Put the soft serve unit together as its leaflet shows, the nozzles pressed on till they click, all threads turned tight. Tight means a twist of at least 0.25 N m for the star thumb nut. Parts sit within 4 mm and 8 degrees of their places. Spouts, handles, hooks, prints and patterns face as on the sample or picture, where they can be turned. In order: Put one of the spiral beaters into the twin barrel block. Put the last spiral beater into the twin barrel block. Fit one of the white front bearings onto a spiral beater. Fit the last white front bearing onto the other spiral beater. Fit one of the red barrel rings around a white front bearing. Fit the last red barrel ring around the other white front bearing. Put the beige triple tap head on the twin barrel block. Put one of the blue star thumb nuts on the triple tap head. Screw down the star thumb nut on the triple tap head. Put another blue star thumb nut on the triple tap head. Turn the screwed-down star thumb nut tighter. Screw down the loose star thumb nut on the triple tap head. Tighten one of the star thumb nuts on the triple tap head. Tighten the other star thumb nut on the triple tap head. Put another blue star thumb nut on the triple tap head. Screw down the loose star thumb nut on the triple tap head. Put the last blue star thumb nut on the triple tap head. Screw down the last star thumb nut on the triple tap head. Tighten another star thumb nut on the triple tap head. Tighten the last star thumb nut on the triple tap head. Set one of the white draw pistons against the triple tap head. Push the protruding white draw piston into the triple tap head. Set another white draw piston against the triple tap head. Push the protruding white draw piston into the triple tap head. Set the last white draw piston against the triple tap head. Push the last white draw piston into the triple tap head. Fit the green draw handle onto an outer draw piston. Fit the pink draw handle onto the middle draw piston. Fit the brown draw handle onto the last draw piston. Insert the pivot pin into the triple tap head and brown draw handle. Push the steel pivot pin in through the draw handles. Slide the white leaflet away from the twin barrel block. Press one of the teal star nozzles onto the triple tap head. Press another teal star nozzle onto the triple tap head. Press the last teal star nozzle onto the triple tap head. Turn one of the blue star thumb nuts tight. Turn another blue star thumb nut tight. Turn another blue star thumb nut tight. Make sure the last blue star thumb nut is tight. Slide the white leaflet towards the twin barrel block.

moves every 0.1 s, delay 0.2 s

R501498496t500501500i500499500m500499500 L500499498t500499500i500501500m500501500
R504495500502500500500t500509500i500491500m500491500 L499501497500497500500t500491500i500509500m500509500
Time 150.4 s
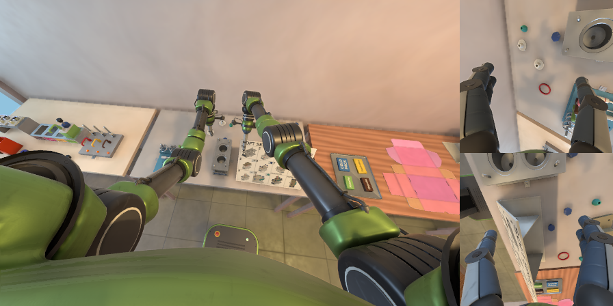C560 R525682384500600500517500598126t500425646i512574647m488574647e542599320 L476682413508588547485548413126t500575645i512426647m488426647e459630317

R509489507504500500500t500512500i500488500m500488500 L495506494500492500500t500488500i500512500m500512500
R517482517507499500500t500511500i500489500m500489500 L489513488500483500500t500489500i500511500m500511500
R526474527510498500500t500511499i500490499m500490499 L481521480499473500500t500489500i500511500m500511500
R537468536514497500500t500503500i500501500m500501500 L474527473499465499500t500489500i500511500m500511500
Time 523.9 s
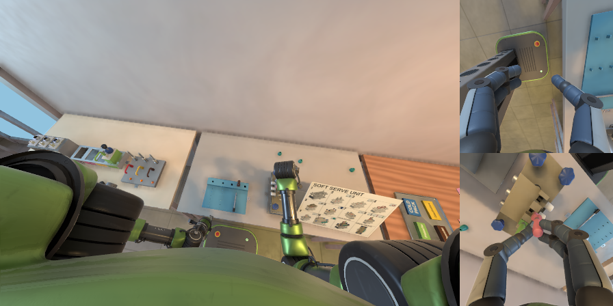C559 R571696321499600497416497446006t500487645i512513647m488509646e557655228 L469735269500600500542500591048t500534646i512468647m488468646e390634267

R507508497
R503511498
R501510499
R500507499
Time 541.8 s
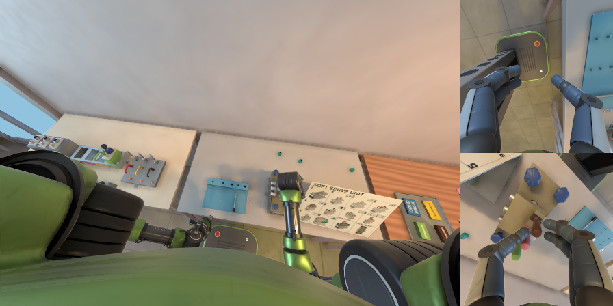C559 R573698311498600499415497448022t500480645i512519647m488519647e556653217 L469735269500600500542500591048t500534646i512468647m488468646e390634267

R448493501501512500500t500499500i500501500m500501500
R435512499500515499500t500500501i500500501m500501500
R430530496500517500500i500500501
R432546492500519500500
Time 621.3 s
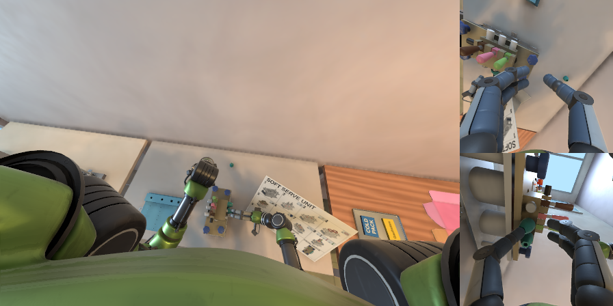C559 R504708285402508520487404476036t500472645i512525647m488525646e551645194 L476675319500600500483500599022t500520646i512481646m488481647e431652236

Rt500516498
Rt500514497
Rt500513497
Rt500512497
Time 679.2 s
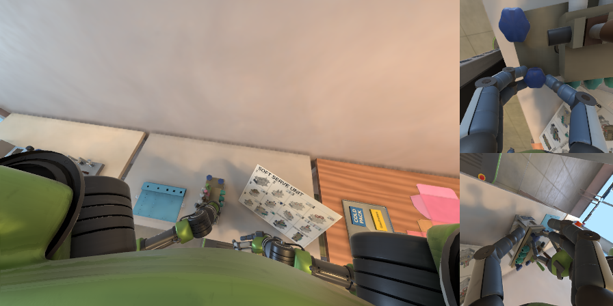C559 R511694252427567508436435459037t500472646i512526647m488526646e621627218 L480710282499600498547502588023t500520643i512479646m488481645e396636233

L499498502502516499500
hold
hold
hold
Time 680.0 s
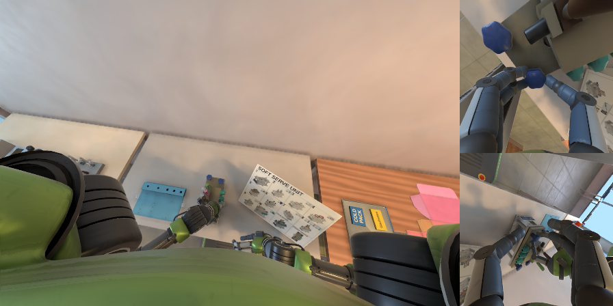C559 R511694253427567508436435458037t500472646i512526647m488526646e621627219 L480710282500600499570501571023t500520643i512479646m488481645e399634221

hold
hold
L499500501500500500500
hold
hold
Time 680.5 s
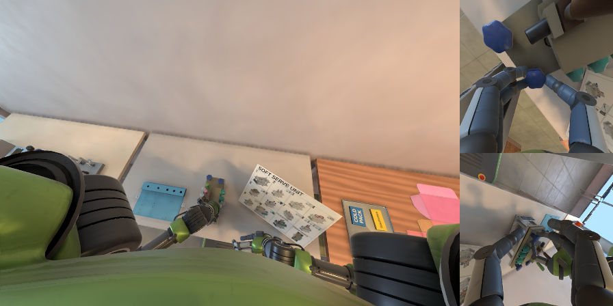C559 R511694253427567508436435458037t500472646i512526647m488526646e621627219 L480710282500600499569501572023t500520643i512479646m488481645e399634221

hold
L499500501501502500500t500482493i500516494m500515495
L499498502501504500500t500496499i500504499m500504499
L499497502502506500500t500501500i500499500m500499500
Lt500502500i500498500m500498500
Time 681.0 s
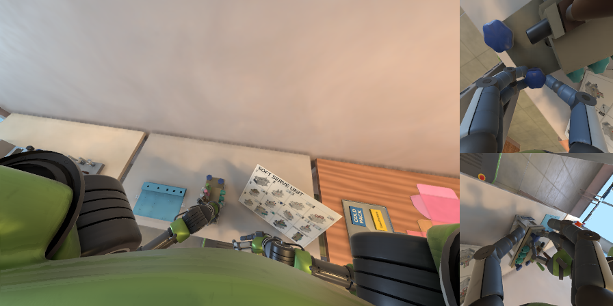C559 R511694253427567508436435458037t500472646i512526647m488526646e621627219 L480710282500600499568501573023t500520643i512479646m488481645e399634222

Lt500503500i500497500m500497500
Lt500505500i500495500m500495500
Lt500506501i500495500m500494500
Lm500494500
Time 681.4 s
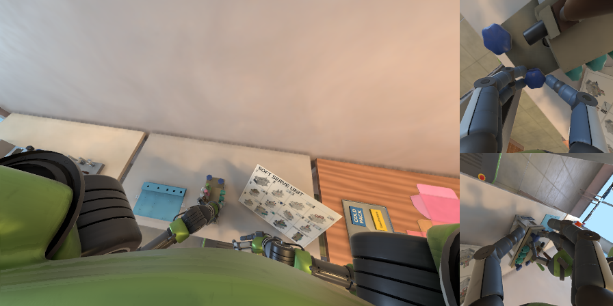C559 R511694253427567508436435458037t500472646i512526647m488526646e622627218 L480709282500600500572500570029t500523644i512477646m488477646e400634221

Lt500504501m500496500
Li500499500m500499500
Lt500502501
L499499500
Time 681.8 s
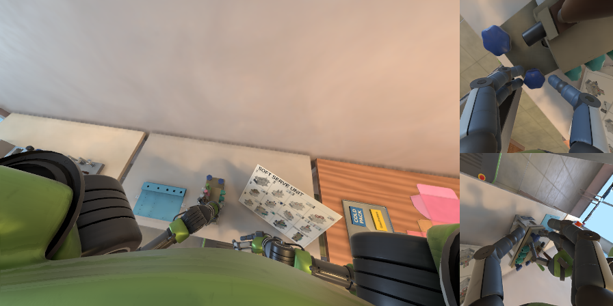C559 R511694252427567508436435459037t500472646i512526647m488526646e622627218 L480709282500600500572500569041t500529645i512472646m488470646e400634220

hold
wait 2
L500491500
L500483500500499500500
L500478499501492499500
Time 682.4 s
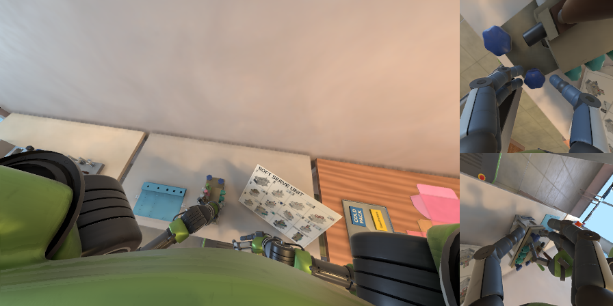C559 R511694252427567508436435459037t500472646i512526647m488526646e622627218 L480709283500600500572500569042t500530646i512472646m488471646e400633220

L501478499502482497500
L502479501503471495500
L505479503503463492500
L508480506503457490500
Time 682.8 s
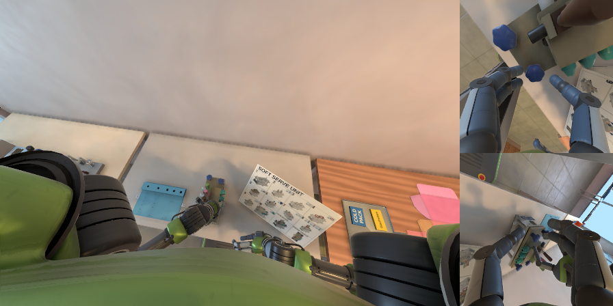C559 R511694252427567508436435458037t500472646i512526647m488526646e621627218 L480703282501600501567499575042t500530646i512472646m488471646e396632222

L512481508503455489500
L514484510502454488500
L516486511501454487500
L516490512500454487500
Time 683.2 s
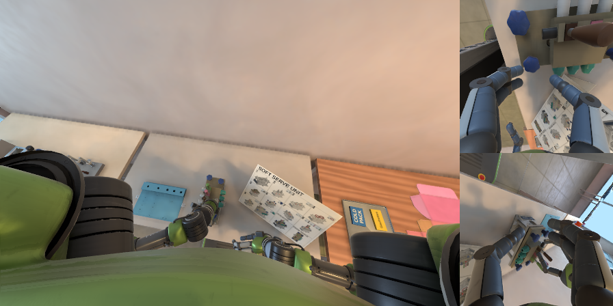C559 R511694252427567508436435459037t500472646i512526647m488526646e622627218 L482697283508600506529492595042t500530646i512472646m488471646e391633237

L516492513499455486500
L515494515499455486500
L515496517498456485500
L514498519498456484500
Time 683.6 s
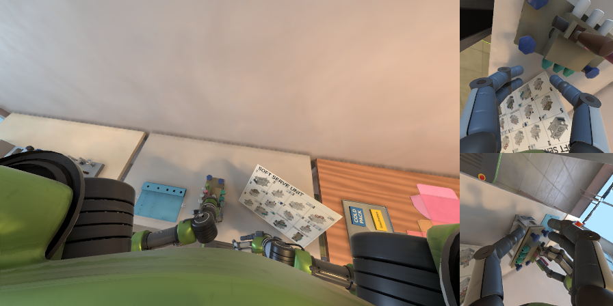C559 R511694252427567508436435459037t500472646i512526647m488526646e622627218 L487693287518598513478491597042t500530646i512472646m488471646e397639244

L513499520498456483500
L512500520497457483500
L511501521497457482500
L510502522496458481500
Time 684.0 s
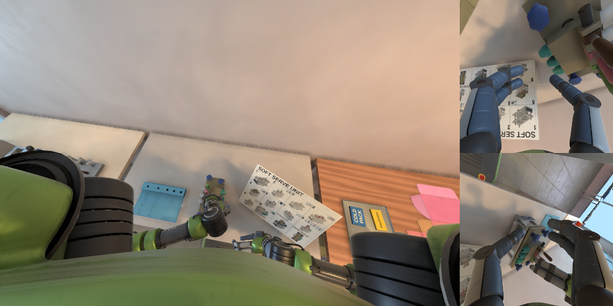C559 R511694252427567508436435459037t500472646i512526647m488526646e621627218 L492692293527594522434502575042t500530646i512472646m488471646e406644243

L509502523496458480500
L507503524495458479500
L505503524494459479500
L504503524494459478500
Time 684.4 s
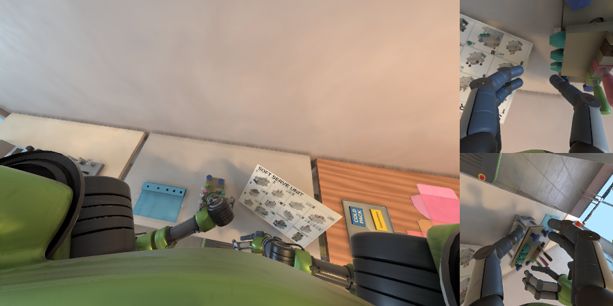C559 R511694252427567508436435459037t500472646i512526647m488526646e621627218 L496692300533589532409521536042t500530646i512472646m488471646e415648241

L502503524493459478500
L501504524492460478500
L500503523491460478500
L498503523489461478500
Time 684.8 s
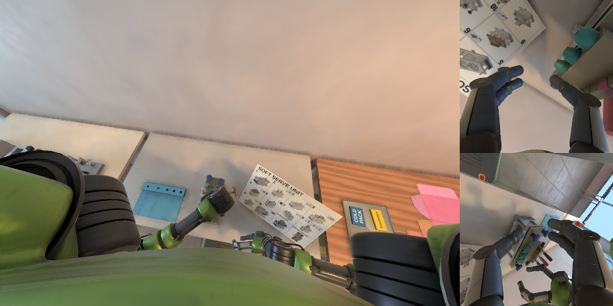C559 R511694252427567508436435459037t500472646i512526647m488526646e621627218 L498693308537583543410544492042t500530646i512472646m488471646e422650238

L497503522488461478500
L495503522487461478500
L495502521486460479500
L493502519484460481500
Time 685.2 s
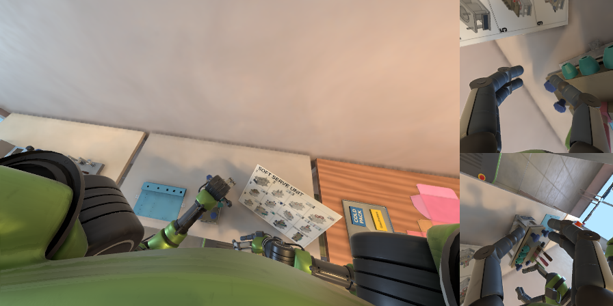C559 R511694252427567508436435459037t500472646i512526647m488526646e621627218 L498695316536579549436559451042t500530646i512472646m488471646e429651236

L492502517482461482500
L492502516481461484500
L491502514480461485500
L491501512479460487500
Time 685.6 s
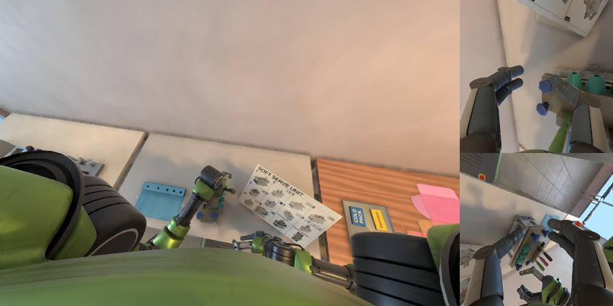C559 R511694252427567508436435459037t500472646i512526647m488526646e621627218 L496695322531581551479558421042t500530646i512472646m488471646e435652237

L491501510478460489500
L492502508478460491500
L492502506478460493500
L493503505479459494500
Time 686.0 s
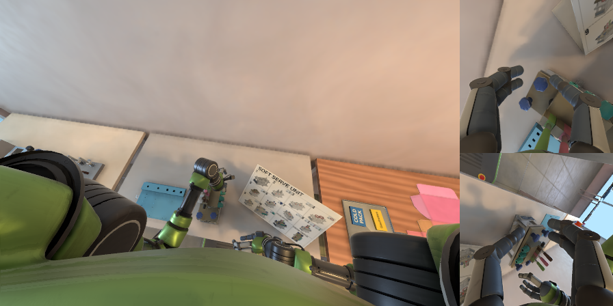C559 R511694252427567508436435459037t500472646i512526647m488526646e621627218 L493696327522587543524538411042t500530646i512472646m488471646e441654241

L493503503480458495500
L494504502481458496500
L494505501482457497500
L495506500483457498500
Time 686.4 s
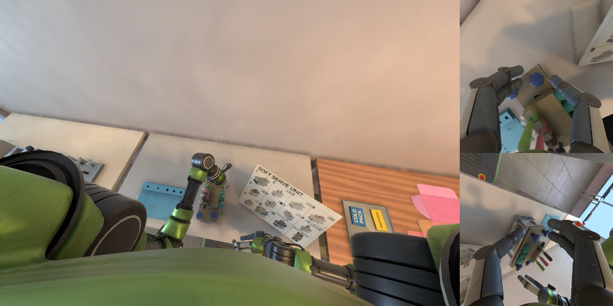C559 R511694252427567508436435459037t500472646i512526647m488526646e621627218 L491697328512595529564515425042t500530646i512472646m488471646e444654245

L495507499484456499500
L496508499487455499500
L497508499489454499500
L498509498491454499500
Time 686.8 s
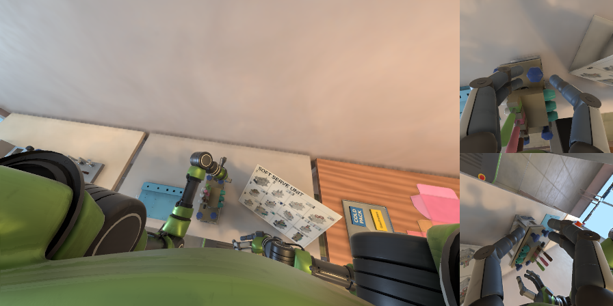C559 R511694252427567508436435459037t500472646i512526647m488526646e621627218 L489699328504599514592502462042t500530646i512472646m488471646e445654246

L498510498493455499500
L499510498495459499500
L499511499497464499500
L499515499499476499500
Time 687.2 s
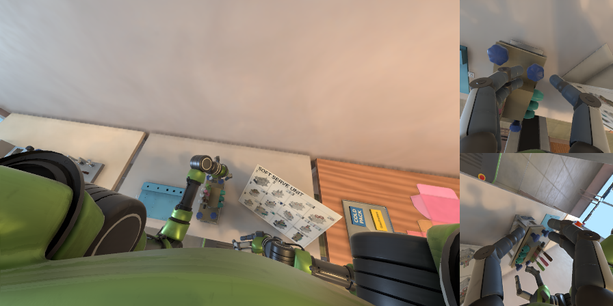C559 R511694252427567508436435459037t500472646i512526647m488526646e621627218 L488702328500600503599500512042t500530646i512472646m488471646e443654243

L499518500500487500500
L499515499
hold
hold
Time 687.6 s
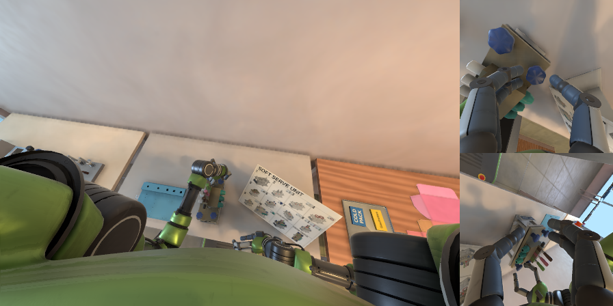C559 R511694252427567508436435459037t500472646i512526647m488526646e621627218 L488707328500600500591500542042t500530646i512472646m488471646e442653240

hold
hold
Lt500496500i500503500m500504500
Lt500488500i500511500m500511500
Lt500488500m500511500
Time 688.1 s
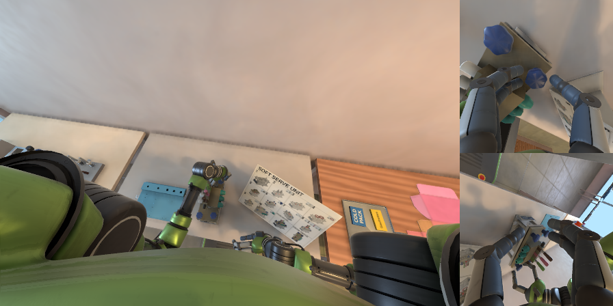C559 R511694252427567508436435459037t500472646i512526647m488526646e621627218 L488709328500600500590500543042t500530646i512472646m488471646e442653239

Lt500490500i500511500m500511500
Lt500493497i500503499m500503499
Lt500481491i500512495m500512495
Lt500470483i500521490m500521490
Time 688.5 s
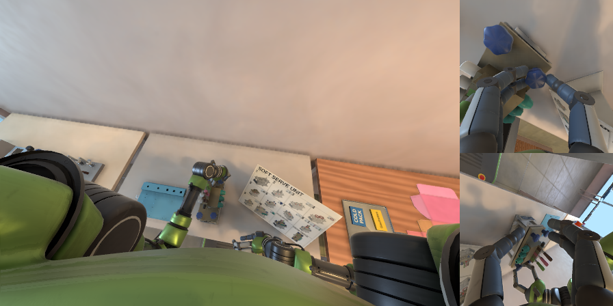C559 R511694252427567508436435459037t500472646i512526647m488526646e621627218 L488709328500600500590500543026t500522647i512480647m488479647e441653239

Lt500469483i500522490m500522490
L499499499500502500500t500467483i500524490m500525490
L499499499500511500500
L499499499500521499500t500468484
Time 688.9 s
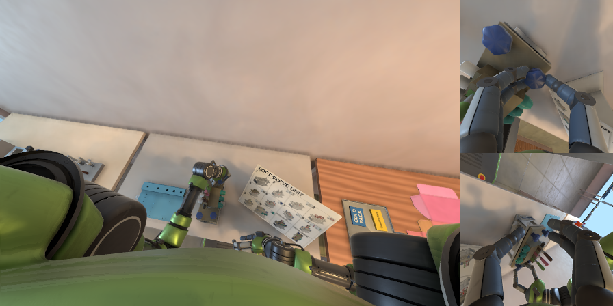C560 R511694252427567508436435459037t500472646i512526647m488526646e621627218 L488709328500600500590500543023t500520644i512481646m488480646e441653239

L498499500500530499500
L499499500500534499500
L499499500500536500500
L499499500500537500500
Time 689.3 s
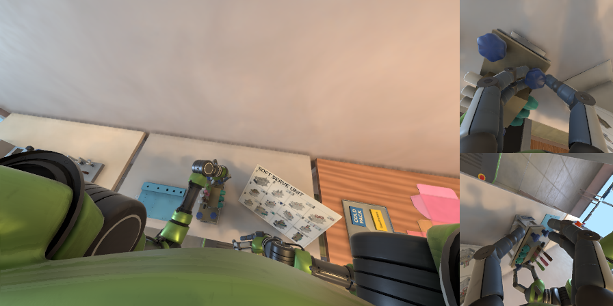C559 R511694252427567508436435459037t500472646i512526647m488526646e621627218 L488709328500600500597500523023t500520644i512481646m488481646e443654241

L498499500500537499500
L498499500500536499500
L499499500500530499500
L499499500500524499500
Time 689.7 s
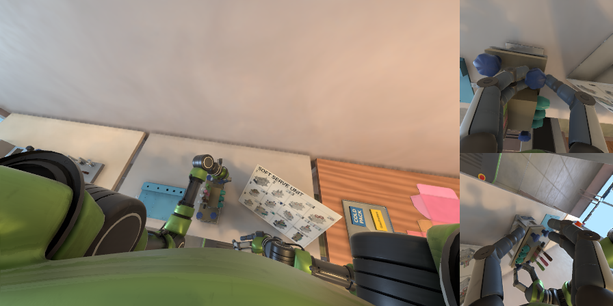C559 R511694252427567508436435459037t500472646i512526647m488526646e621627218 L488709328499600500599500484023t500520644i512480646m488481646e445655247

L499499500500518499500
L499499500500516500500
L499499500500515500500i500525489
L499499500500514500500
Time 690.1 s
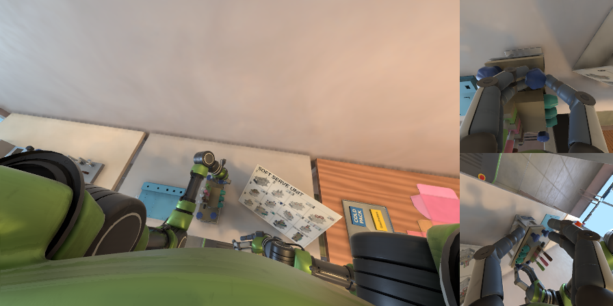C559 R511694252427567508436435459037t500472646i512526647m488526646e621627218 L488709327500600500592500461023t500520644i512480646m488481646e446655252

L499499501500514499500
L499500499500499500500
hold
hold
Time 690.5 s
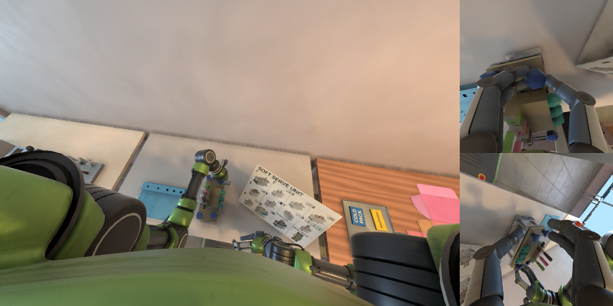C559 R511694252427567508436435459037t500472646i512526647m488526646e621627218 L488709327500600500587500450023t500521644i512480646m488481646e447655254

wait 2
Lt500473487i500522491m500521491
L499499500t500488496i500509497m500509497
Lt500501500i500499500m500499500
Lt500502500i500498500m500498500
Lt500503500i500497500m500497500
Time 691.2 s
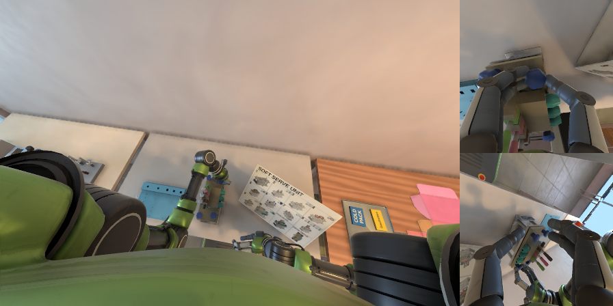C559 R511694252427567508436435459037t500472646i512526647m488526646e621627218 L488709327499600500590501455024t500521645i512480646m488480646e447655253

Lt500503500i500497500m500496500
Lt500506500i500494500m500492500
L499499499t500506500i500494500
hold
hold
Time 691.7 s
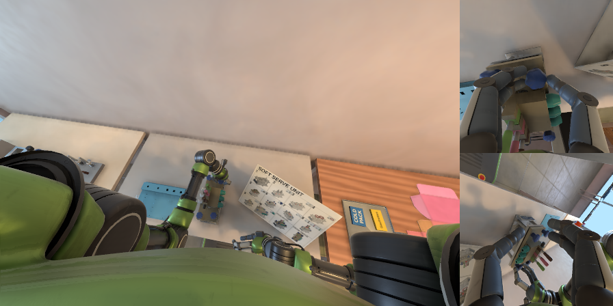C559 R511694252427567508436435459037t500472646i512526647m488526646e621627218 L488709328499600500589500455033t500526645i512476646m488476646e447655253

Lt500501501i500499501
hold
hold
L500499499
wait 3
L499493499
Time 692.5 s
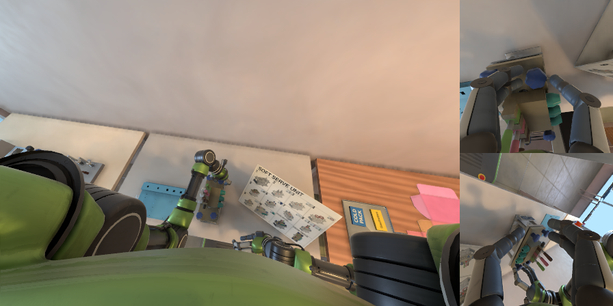C559 R511694252427567508436435459037t500472646i512526647m488526646e621627218 L488709327499600500589500455043t500531646i512471647m488471646e447655253

L499486500
L499480500500496500500
L498479500500491500500
L495480500500481499500
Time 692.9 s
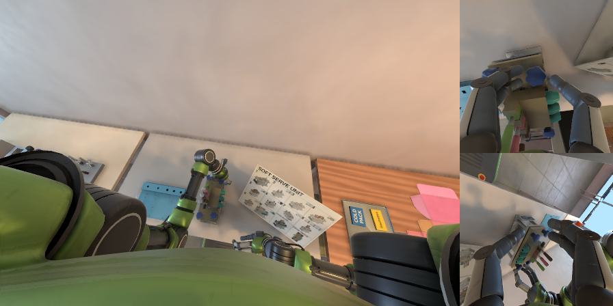C559 R511694252427567508436435459037t500472646i512526647m488526646e621627218 L488706327500600500589500455043t500531646i512471647m488471646e447655253

L491483502500472499500
L486486507500465499500
L480490511499461500500
L475494515499459500500
